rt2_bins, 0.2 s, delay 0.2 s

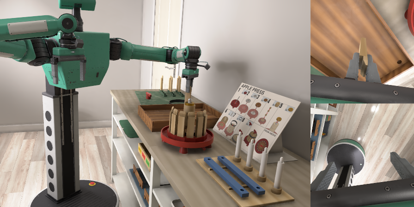R 463 -328 321, 0 0 -100, 0 -100 0, 110. L 571 368 201, -2 -1 -100, 8 -100 1, 13. Base. Camera 1413 -971 530, -61 75 -26, 77 64 5

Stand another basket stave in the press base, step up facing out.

0 128 128 128 128 128 128 0 163 98 130 129 129 90 255 128 128 128
